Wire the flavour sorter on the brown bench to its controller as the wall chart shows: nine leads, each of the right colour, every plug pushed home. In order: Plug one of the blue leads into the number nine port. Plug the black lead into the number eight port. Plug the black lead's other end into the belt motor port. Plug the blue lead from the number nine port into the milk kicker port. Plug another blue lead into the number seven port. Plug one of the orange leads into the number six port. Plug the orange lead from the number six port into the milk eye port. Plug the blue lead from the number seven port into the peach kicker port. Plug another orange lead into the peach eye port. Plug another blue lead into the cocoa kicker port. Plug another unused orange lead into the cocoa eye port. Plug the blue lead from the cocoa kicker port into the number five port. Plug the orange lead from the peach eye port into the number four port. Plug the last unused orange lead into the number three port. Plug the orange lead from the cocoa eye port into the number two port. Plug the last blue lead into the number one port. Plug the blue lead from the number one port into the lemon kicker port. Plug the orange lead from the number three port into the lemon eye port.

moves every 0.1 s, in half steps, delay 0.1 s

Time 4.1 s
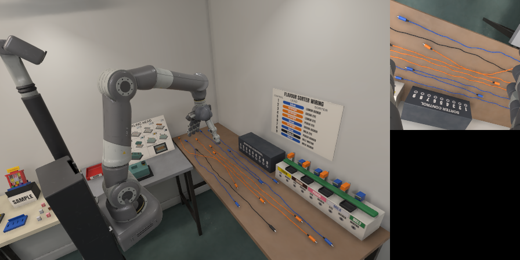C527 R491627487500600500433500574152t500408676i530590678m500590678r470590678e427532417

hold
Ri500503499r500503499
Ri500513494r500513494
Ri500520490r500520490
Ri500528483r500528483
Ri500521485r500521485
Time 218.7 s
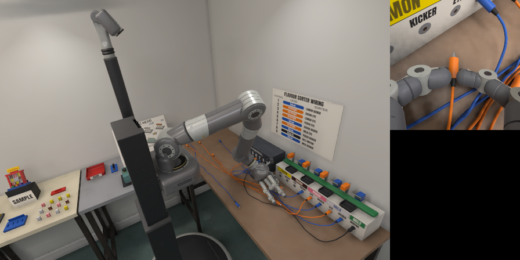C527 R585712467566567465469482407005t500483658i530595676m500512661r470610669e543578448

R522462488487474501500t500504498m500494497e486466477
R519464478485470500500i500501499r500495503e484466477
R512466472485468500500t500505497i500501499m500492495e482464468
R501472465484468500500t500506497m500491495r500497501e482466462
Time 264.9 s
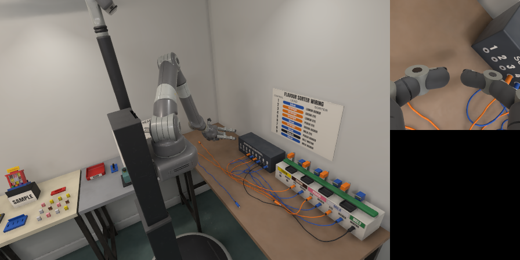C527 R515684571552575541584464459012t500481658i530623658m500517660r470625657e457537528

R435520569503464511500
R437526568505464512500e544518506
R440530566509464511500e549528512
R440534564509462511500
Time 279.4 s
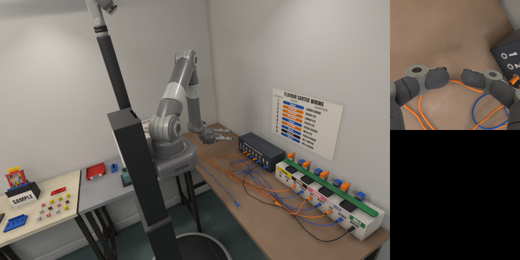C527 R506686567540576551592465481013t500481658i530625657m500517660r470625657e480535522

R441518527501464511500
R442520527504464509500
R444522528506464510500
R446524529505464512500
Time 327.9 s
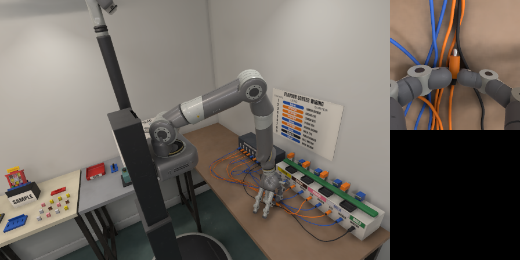C527 R573716443513596475418496443005t500484658i530620661m500513660r470620661e542555441

Rt500507496i500492506r500492506
Ri500492506r500492506
R500500500i500492505
R502496501i500492505r500492505
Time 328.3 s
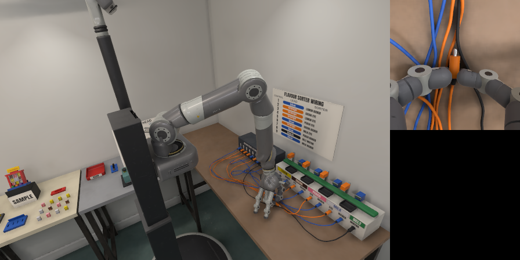C527 R572716443512596475418496443005t500484658i530611668m500512660r470616664e542555441

R500490500501502498500i500492505r500492505
R490484493501510498500i500492505r500492505
R477482485500520500500i500494503r500492505
R469482479500526500500r500492505
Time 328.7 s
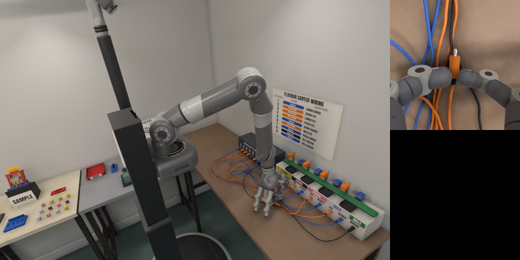C527 R571714442511596475415496448005t500484658i530601674m500512660r470608669e541553441

R465486476500530500500r500492505e492484492
R465498476500532500500i500497501r500491504e496494491
R465508476498532499500e502504494
R468518481498528499500i500496501r500496502
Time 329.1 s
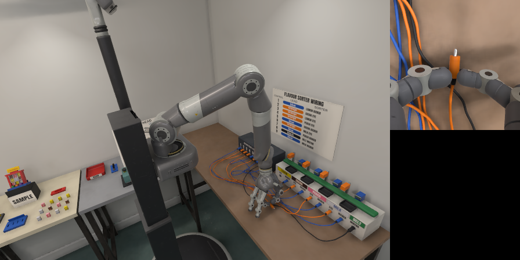C527 R563712437506596473405497469005t500484658i530597675m500512660r470597675e539550440

R473522484499522502500
R482520491499514502500
R491518495501506498500t500506497m500492496
R498514499t500502499m500497499r500498501
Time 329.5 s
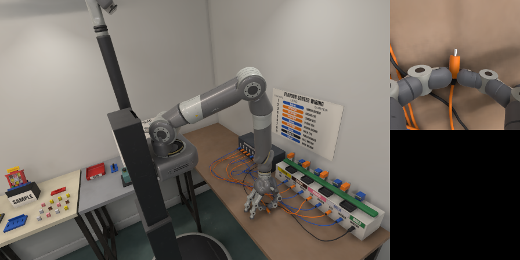C527 R558714434498596472402493482005t500484658i530594676m500512660r470599674e540552437

Rt500499500m500501500r500499500
Rt500497500m500502500
Rt500496500m500504500
Rr500499501
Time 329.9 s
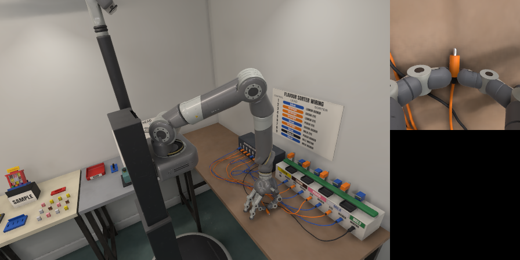C527 R558715434497596472402492482007t500483658i530594676m500514660r470599674e540553436

hold
hold
Rr500497502
hold
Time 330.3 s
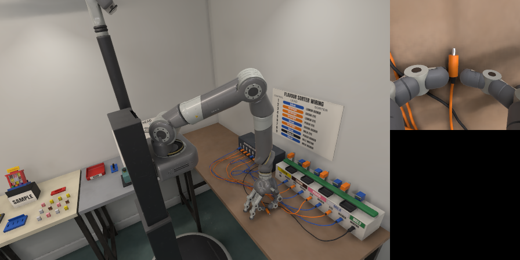C527 R558715434497596472402492482013t500480658i530594676m500516660r470600674e540553436

R500508500496500491500
R502508501484502491500r500497502
R501508502469502493500r500497502
R503508505462502494500
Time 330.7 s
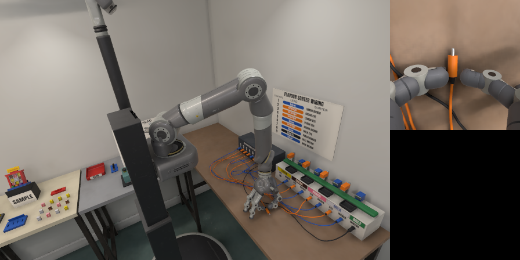C527 R558715434496594466402490484013t500480658i530594676m500516660r470599674e541554439

R501508502462504494500r500496502
R501508502462504496500
R501508502462502496500
R501508502462502496500r500495503
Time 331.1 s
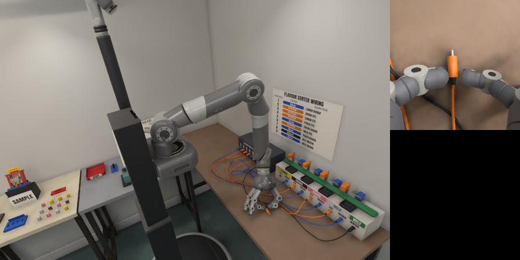C527 R558715434493581442402484490013t500480658i530594676m500516660r470600674e544561456

R499508502464502496500r500494503
R500508500476500495500r500493503
R498508499
Rr500492504
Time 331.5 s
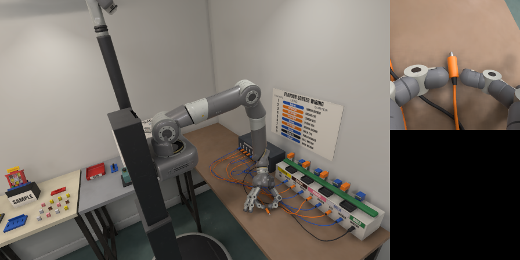C527 R558715434491568427402481495013t500480658i530594676m500516660r470601673e544572470

R499506498498500493500
Rr500491504
Rr500491504
R500508500500496494500
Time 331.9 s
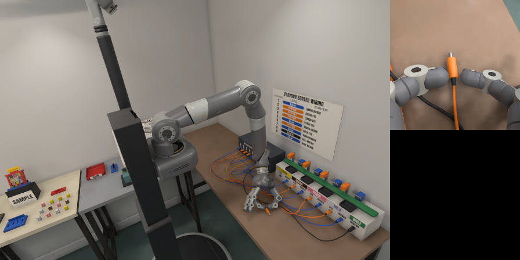C527 R558714434491568427402481496013t500480658i530594676m500516660r470600674e544572470

R499508498500490494500r500491504
R497510497498484493500t500505500i500531481m500495500r500522486
R497510495498486493500r500524484
R497508495t500505500m500494500r500521485
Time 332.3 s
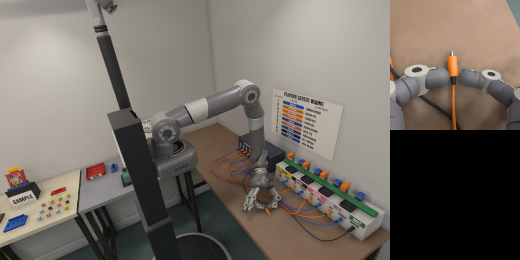C527 R558715434495568426402482489009t500482658i530611668m500514661r470610668e544572472

Rt500504500m500494500
Rt500501498i500501499m500496497r500502498
Rt500503497i500497503m500493495r500495505
Rt500505496i500493506m500491494r500492506
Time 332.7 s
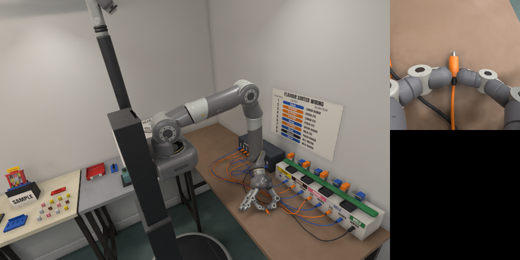C527 R558716434498567426402484487005t500483659i530623659m500512661r470623658e543572474

Rt500503498i500490508m500495497
Rr500491507
Ri500494504
Ri500495503m500494496r500495503
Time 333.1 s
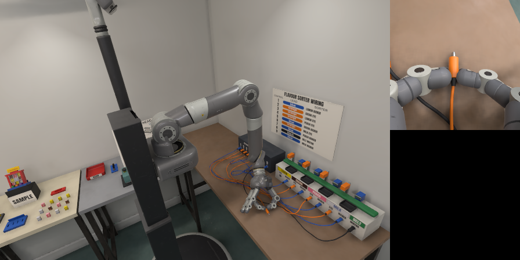C527 R558716434498567426402483487005t500483658i530613666m500512660r470614666e543572474

Rt500504498i500494504m500493496r500495503
R502502501t500505497i500492505m500492495r500495503
Rt500506497i500492505m500491495r500496503
Rt500506496i500495503m500490494
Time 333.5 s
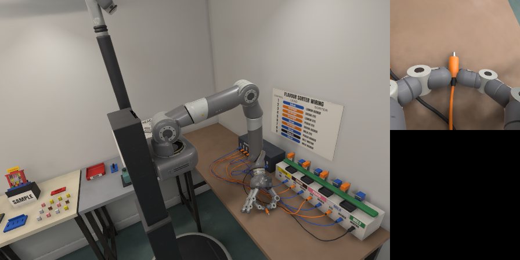C527 R557715434498567426402483487005t500483658i530605671m500512660r470611668e543572474

Ri500497502
Rt500507496i500498501m500489494
R502500501
R502492501
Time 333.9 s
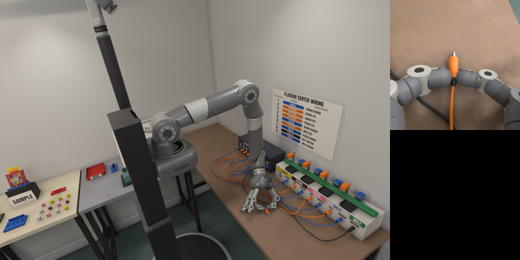C527 R558716434497567426402482487005t500483658i530601674m500512660r470612668e543572473

R504482501e497484497
R504472509501494498500i500499500r500498501e495472496
R503464518504486501500t500505497m500492496e489460501
R506464524505478504500t500504498i500498501m500495497
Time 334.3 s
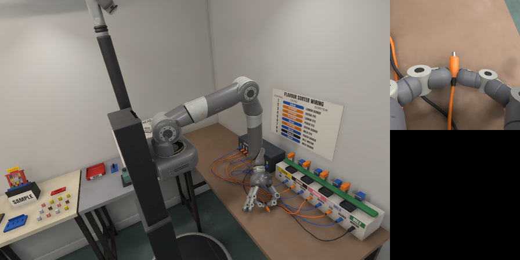C527 R558711435501568427403483484005t500483658i530600674m500512660r470606672e543568473

R505470526507470506500r500505497
R506472529506468508500m500494497
R508474531504466509500i500499500m500493497
R509478534504466509500t500505497m500492496r500502498
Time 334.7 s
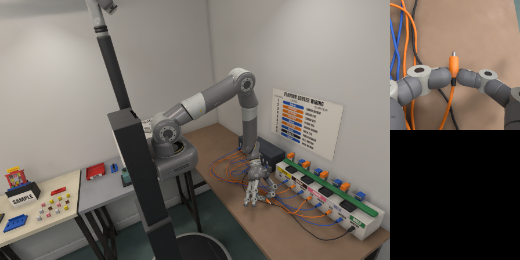C527 R560704441513572432410480462005t500483658i530598675m500512660r470607671e539558474

R507480535502466509500t500506497i500499500m500491495
R509480534500466508500i500498501m500490494
R509482534498466508500t500507496i500497501m500489494r500503498e491482504
R511486536498466508500
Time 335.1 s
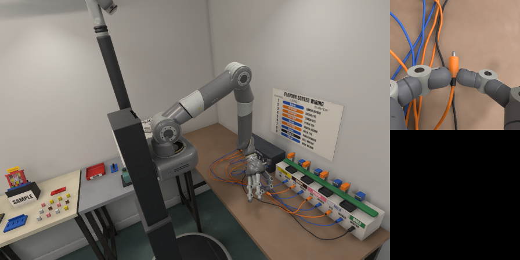C527 R562700449526573437425474439005t500483658i530597676m500512661r470603673e536552476

R511490536496466507500
R513490537495466505500
R513492537495466505500
R513496535495466505500
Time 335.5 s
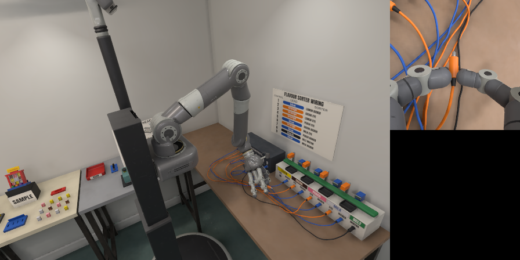C527 R565697458538573443445468423005t500483658i530594676m500512661r470604673e534550479

R516498533495466503500
R516502533493466502500e499506512
R514504533492466500500e501510513
R517508530494464498500
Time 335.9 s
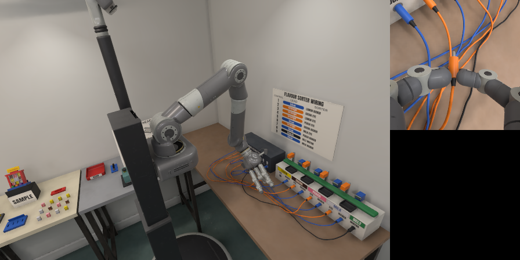C527 R569697465550571451467463413005t500483658i530594676m500512661r470605673e533550482

R517510528494464498500
R518512526492466498500
R518514524493466496500
R519516522495464495500
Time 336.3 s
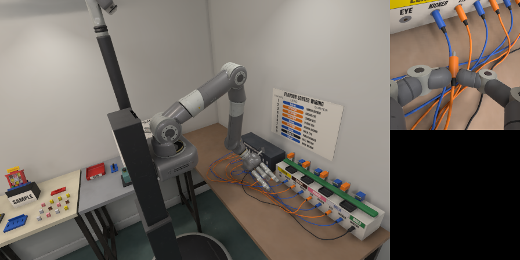C527 R573699472562568462491458410005t500483658i530594676m500512661r470605672e533553485

R517520519495464495500
R518520516496466493500e516532494
R520522512498466493500
R520522510498466493500
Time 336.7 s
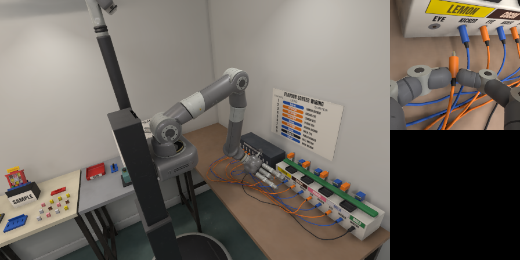C527 R578704476573564477513454412005t500483658i530594676m500512661r470605672e535560486

R519522507498466493500
R512514503501480496500
R504504501502494499500
Rt500506497m500490495r500503498
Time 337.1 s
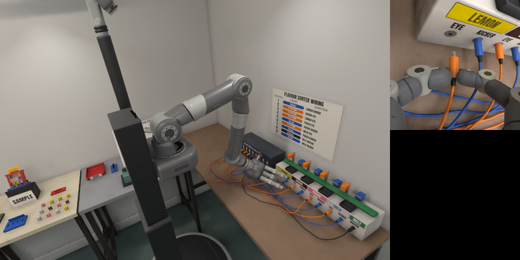C527 R581707478578562491527453416005t500483658i530594676m500512661r470605672e538567484

Rt500504498m500494497
R502500499i500502499m500495497r500504497
R509500505i500503499r500505496
R516500511500502500500i500504498r500506496
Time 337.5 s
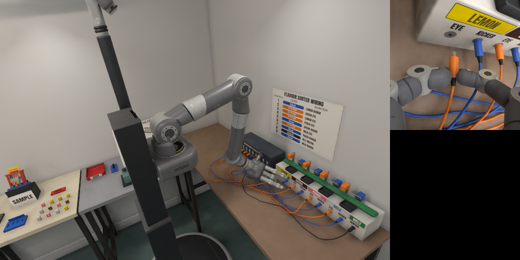C527 R581707478578561491528453416005t500483658i530595676m500512661r470604673e538567484

R520500516i500504498
R519502514499502502500
R516500509499502502500
R511500505
